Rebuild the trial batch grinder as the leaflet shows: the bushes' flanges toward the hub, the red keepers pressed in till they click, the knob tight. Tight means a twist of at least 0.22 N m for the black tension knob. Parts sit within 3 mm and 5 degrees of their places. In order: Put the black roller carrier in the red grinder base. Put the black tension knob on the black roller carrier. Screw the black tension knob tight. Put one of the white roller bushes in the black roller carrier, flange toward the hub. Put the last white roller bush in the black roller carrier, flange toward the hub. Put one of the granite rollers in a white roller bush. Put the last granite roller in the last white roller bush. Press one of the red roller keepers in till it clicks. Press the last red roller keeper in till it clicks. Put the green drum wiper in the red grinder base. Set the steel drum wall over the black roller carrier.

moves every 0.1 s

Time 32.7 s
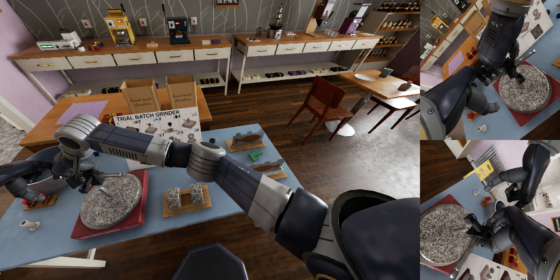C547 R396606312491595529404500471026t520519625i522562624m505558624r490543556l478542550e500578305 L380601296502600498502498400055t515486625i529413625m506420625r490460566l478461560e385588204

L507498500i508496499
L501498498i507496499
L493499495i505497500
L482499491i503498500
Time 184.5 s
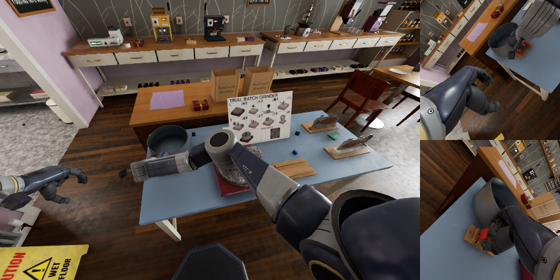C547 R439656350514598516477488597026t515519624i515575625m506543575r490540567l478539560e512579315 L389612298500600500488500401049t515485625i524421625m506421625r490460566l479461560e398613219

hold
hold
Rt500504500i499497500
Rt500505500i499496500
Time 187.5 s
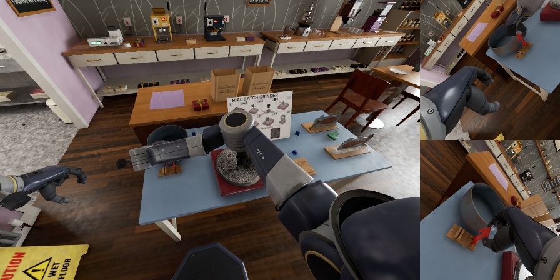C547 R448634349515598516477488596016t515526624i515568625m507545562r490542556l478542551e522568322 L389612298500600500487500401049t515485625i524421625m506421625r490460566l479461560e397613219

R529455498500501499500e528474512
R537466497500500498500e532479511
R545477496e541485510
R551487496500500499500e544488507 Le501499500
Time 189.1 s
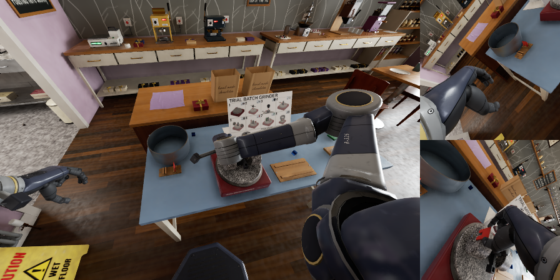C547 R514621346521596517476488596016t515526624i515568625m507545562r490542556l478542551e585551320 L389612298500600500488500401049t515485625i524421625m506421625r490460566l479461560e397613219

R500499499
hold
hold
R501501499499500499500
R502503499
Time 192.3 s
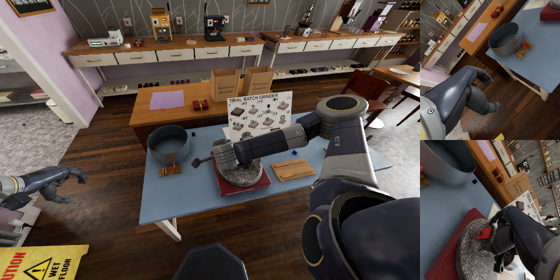C547 R515630346524596513477492597028t516518624i515577625m507544568r490541559l478540554e583555322 L389612298500600500488500401049t515485625i524421625m506421625r490460566l479461560e397613219

Ri500501500m500500506l501500503
R501498500t499500500m500500505l500500503
R501493500497502502500r500500502l500500502
R501487501495503505500r500500502
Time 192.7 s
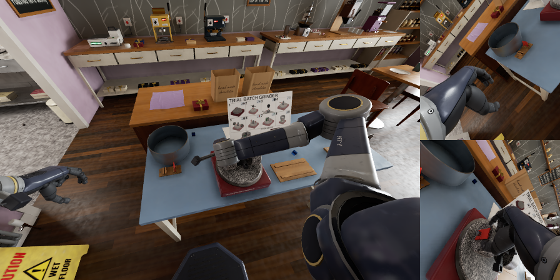C547 R515628346522597510479495598028t515517624i515577625m507543574r490541564l478540558e584554321 L389612298500600500488500401049t515485625i524421625m506421625r490460566l479461560e397613219

R502485502494503506500i500499500l500500501
R502486501494503505500r500500501l500500501
R501491500497502503500
hold
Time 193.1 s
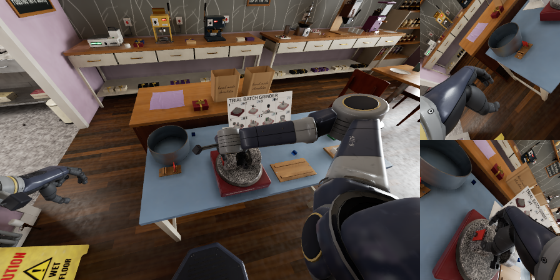C547 R515624346516599503482500598028t515517624i515576625m507543574r490541565l478540559e588552319 L389612298500600500488500401049t515485625i524421625m506421625r490460566l479461560e397613219

hold
R501500499l501499501
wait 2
Rt500505500i500495500
hold
Ri500496500
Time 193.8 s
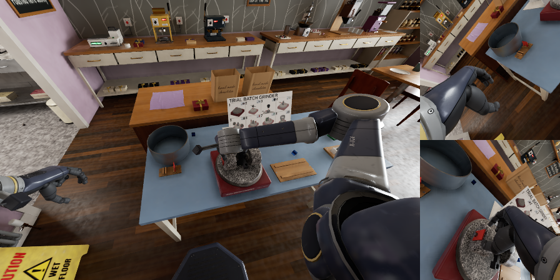C547 R515624346516599503482500598022t515521624i515573625m507543574r490541566l479539560e588552319 L389612298500600500488500401049t515485625i524421625m506421625r490460566l479461560e397613219

Rt500503500i500496500
Rt500503500i500496500
Rt500503500i500496500
Rt500503500i500496500
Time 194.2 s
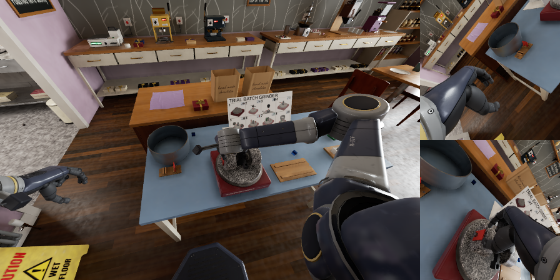C547 R515624346516599503482500598017t515524624i515568625m507543574r490541566l479539560e588552319 L389612298500600500488500401049t515485625i524421625m506421625r490460566l479461560e397613219

Rt500504500i500496500
Ri500495500
Rt500504500i500495500
Rt500504500i500495500
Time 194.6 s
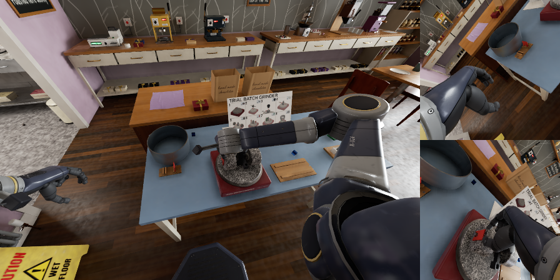C547 R515624346516599503482500598010t515528624i515563625m507543574r490541566l479539560e588552319 L389612298500600500488500401049t515485625i524421625m506421625r490460566l479461560e397613219

Rt500504500i501495500
Rt500504500i501495500
Rt500504500
Rt500504500i500498500
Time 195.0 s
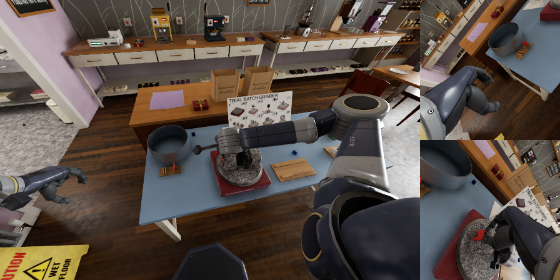C547 R515624346516599503482500598002t515533624i516557626m507543574r490541566l479539560e588552319 L389612298500600500488500401049t515485625i524421625m506421625r490460566l479461560e397613219

Rt500504500
Rt500501500i500498500
Rt500506498i501492497m500500499r500500499l500501499
R501501499t500501499i500498499m499500500r500500501l500501500
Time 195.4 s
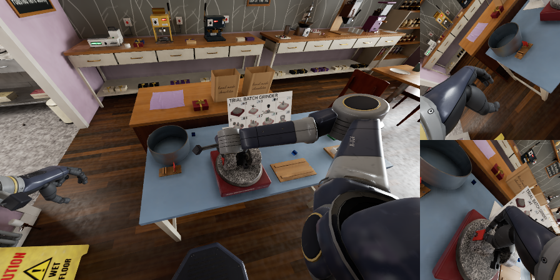C547 R515624346516599503482500598000t515537624i517553625m507543574r490541565l479539559e588552319 L389612298500600500488500401049t515485625i524421625m506421625r490460566l479461560e397613219

R501503499499500501500t500501501i500503501
R501506499m500500501r500500501
R502508499l500499500
R502508500
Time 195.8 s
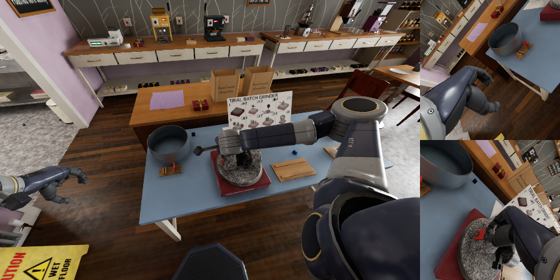C547 R515626346515599502482501598000t515538625i517556626m506543574r490541566l479539560e589554318 L389612298500600500488500401049t515485625i524421625m506421625r490460566l479461560e397613219

R502507500
R503509500
R504510500i499500500
hold
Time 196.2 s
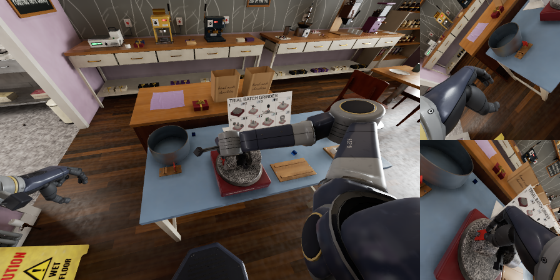C547 R515627347515599503482500598000t514538625i516556626m506543574r490541566l479539560e589555320 L389612299500600500488500401049t515485625i524421625m506421625r490460566l479461560e398614220

Rt501500499
hold
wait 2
R505510499i499502500
R505511499t501503500
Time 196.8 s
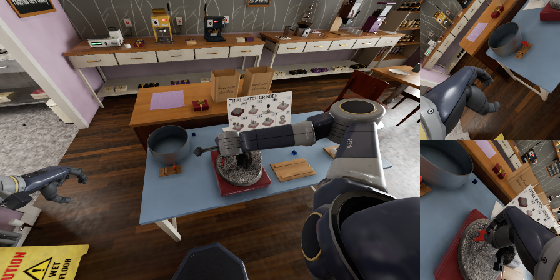C547 R515627347515599503482499598000t514536624i516555625m506543574r490541566l479539560e589555319 L389612299500600500487500401049t515485625i524421625m506421625r490460566l479461560e398614220

R505512499
R505513500t501503499i500498499r500500499
Rt501506498i501493498m500500498r500500498l500501498
Rt502510497i502489497m500500497r500500497l501500497
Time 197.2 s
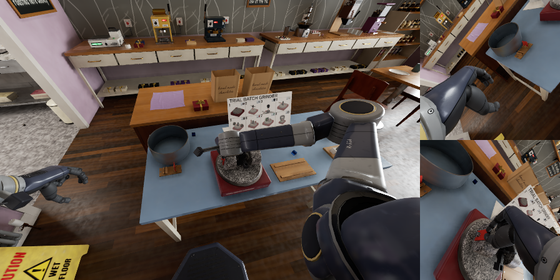C547 R515627348515599503482499598000t514537624i516555625m506543574r490541565l478539559e589556320 L389612299500600500488500401049t515485625i524421625m506421625r490460566l479461560e398614221

R505513500t502514496i502486495m500500497r500500497l501501497
Rt503512496m500500497r500500497l501501497
R505511503t502498502i499506502m500500503r500500502l500500502
R504506503r500500502l500499504
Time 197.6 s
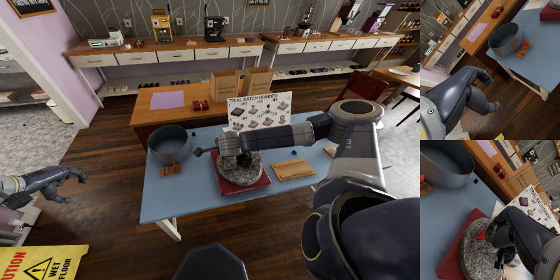C547 R515628347515599503482500598000t513540623i517551624m506543571r490540563l479540556e589556320 L389612299500600500488500401049t515485625i524421625m506421625r490460566l479461560e398614221

R503499502t503497502e499495500
R502494501i499504501r500500502
R501489500t502498501
R501490498t500499500i500501500
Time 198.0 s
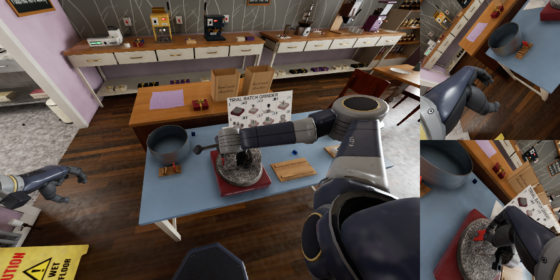C547 R515624346515599502482501598000t516537625i516556626m506543575r490540566l479539560e589553318 L389612298500600499487499401049t515485625i524421625m506421625r490460566l479461560e397613219

R501495497t499501500
Rt499501499
hold
hold
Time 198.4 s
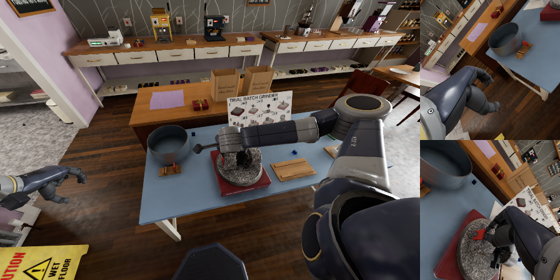C547 R515623346515599502482500598000t515538624i516556626m506543575r490540566l479539560e589552318 L389612298500600500488500401049t515485625i524421625m506421625r490460566l479461560e397613219

hold
Lt500501500i499498500m500501500
Lt500507501i498491502m499511495
Lt500516501i495482501m499526480
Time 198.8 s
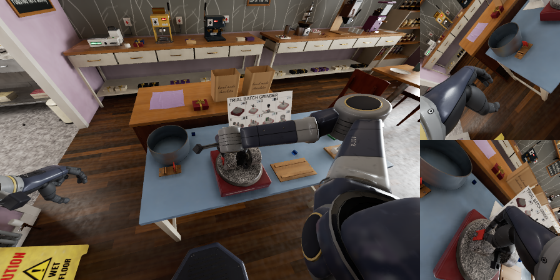C547 R515623346515599502482500598000t515537624i516556626m506543575r490540566l479539560e589552318 L389612298500600500488500401051t515488625i523418626m506424624r490460566l479461560e397613219

Lt500522499i495481499m499531462
Lt500519498i494484497m500521458
Li498490498
Li497496499m501501489
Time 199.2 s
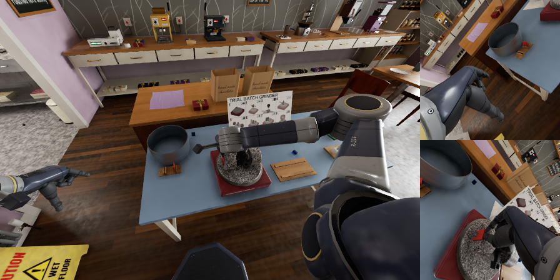C547 R515623346515599502482500598000t515537624i516556626m506543575r490540566l479539560e589552318 L389612298500600500488500401071t515511623i517395624m505456578r490460566l479461560e397613219

Lm501501496
Lt500501500
hold
hold
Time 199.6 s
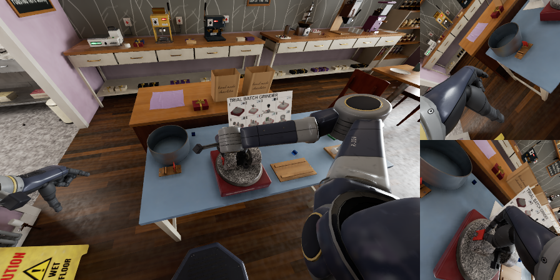C547 R515623346515599502482500598000t515537624i516556626m506543575r490540566l479539560e589552318 L389612298500600500488500401072t515513623i515395624m506457574r490460566l479461560e397613219

hold
hold
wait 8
R500494499 L506502500501499500500t500499500
R502487498t500497500i500503500 L514506502502498501500t500496501i500503501
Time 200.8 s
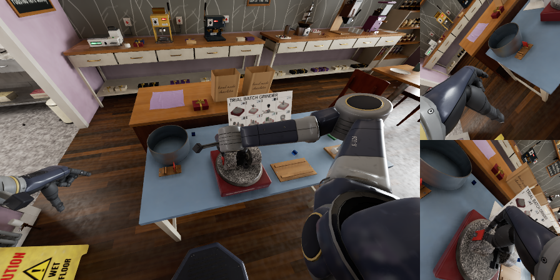C547 R515622346516599502482500598000t515537624i516556626m506543575r490540566l479539560e589552318 L391613298500600501489501401070t515511623i515395624m506457574r490460566l479461560e398614219

R511478497500497501500 L524511504502497502500t500494501i500507502
R522470497500495502500t500496500i499504500 L533515505503497502500t500496501i500505501
R531469496500494503500t500496500i499504500e542495465 L539517506504496502500t500493502i500507502m500500499
R535473495499493503500t500496500i499504500e543502459 L541519507504495502500t500495500i500504500m500499500
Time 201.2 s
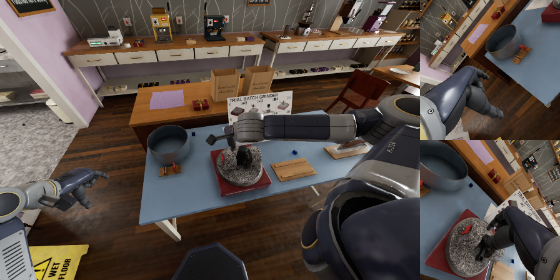C547 R525609345512599503475500597005t515533624i515561625m506543575r490540566l479539560e601547308 L405620302497600505494505400059t515504625i515403626m506457574r490460566l479461560e409622220

R540482495499493503500t500495500i500505500e541503452 L540519510504495502500t500492501i500507501
R543490496499492503500e539504445 L538519513504495503500t500501499i500499499m500500501
R546496495499492503500t500494500i500506500e535507439 L536518517504495503500t500498499i500501499
R548499494499493503500t500496500i499504500 L534517521504495502500t500494501i500506501m500500499r500500499l500500499
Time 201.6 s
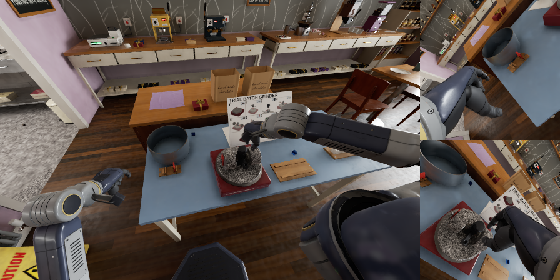C547 R544606344507600503464500593014t515527624i516567625m506543575r490540566l479539560e618550285 L421628309493599511502511401053t515500625i515407626m506456575r490460566l479461560e429632222

R549500494499493502500t500494500i499506500 L531517525503495502500t500499500i500501500m499500500r499500500l501500500e529507507
R549500494499493502500t500497500 L529517529503496503500t500497500i500503500e512503507
R543502495499493502500t500494500i500507500 L527517533504496503500t500500499i500500499r500500501l500500501e493500511
R535506495499493502500t500497500i500503500 L526518537504495503500t500495499i500505499e478497518
